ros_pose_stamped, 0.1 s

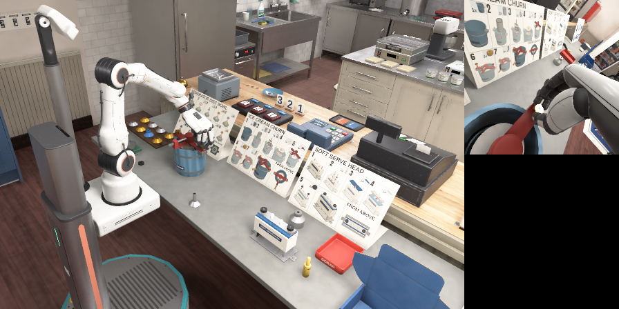R 509 -3 196, 1 0 -100, 32 -95 0, 15, tips 21 47 176, 34 84 177, 8 83 177, -14 57 86, -30 57 77. Base. Camera -504 -1229 1133, 60 60 -53, 72 -69 4
pose: {position: {x: 0.5092, y: -0.0031, z: 0.1958}, orientation: {x: -0.987, y: -0.161, z: -0.004, w: 0.000}}
gripper: {position: 0.0150}
thumb: {thumb_x: 0.0213, thumb_y: 0.0469, thumb_z: 0.1759}
index: {index_x: 0.0336, index_y: 0.0835, index_z: 0.1771}
middle: {middle_x: 0.0083, middle_y: 0.0829, middle_z: 0.1768}
ring: {ring_x: -0.0135, ring_y: 0.0571, ring_z: 0.0858}
little: {little_x: -0.0299, little_y: 0.0572, little_z: 0.0772}
base: {forward: 0.0000, left: 0.0000, turn_left: 0.000}

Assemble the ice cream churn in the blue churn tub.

pose: {position: {x: 0.5115, y: -0.0024, z: 0.1962}, orientation: {x: -0.997, y: 0.083, z: 0.001, w: 0.000}}
gripper: {position: 0.0002}
thumb: {thumb_x: 0.0244, thumb_y: 0.0771, thumb_z: 0.1648}
index: {index_x: 0.0313, index_y: 0.0716, index_z: 0.1729}
middle: {middle_x: 0.0079, middle_y: 0.0711, middle_z: 0.1716}
ring: {ring_x: -0.0146, ring_y: 0.0578, ring_z: 0.0829}
little: {little_x: -0.0298, little_y: 0.0579, little_z: 0.0750}
base: {forward: 0.0000, left: 0.0001, turn_left: 0.000}
